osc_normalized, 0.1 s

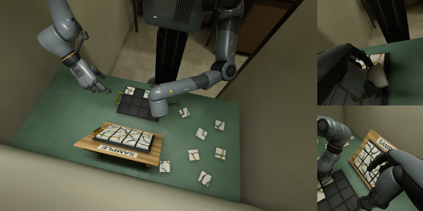R 502 -208 278, -27 32 -91, 83 56 -4, 42, tips 17 6 124, 27 86 125, 6 44 75, -13 40 66. L 434 23 67, -6 11 -99, 84 54 1, 29, tips 17 -16 124, 26 -78 125, 6 -45 63, -13 -42 57. Base. Camera 797 70 825, -42 -5 -91, -23 97 5

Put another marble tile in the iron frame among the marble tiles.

[0.000, 0.000, 0.000, 0.000, 0.000, 0.000, 0.12, 0.000, 0.000, 0.000, 0.000, 0.000, 0.000, 0.000, 0.000, 0.000, 0.000, 0.000, 0.000, -0.021, -0.114, -0.013, -0.044, -0.016, -0.158, 0.71, 0.000, 0.000, 0.000, 0.000, 0.000, 0.000, 0.000, 0.000, 0.000, 0.000, 0.000, 0.000, 0.000, 0.000, 0.000]
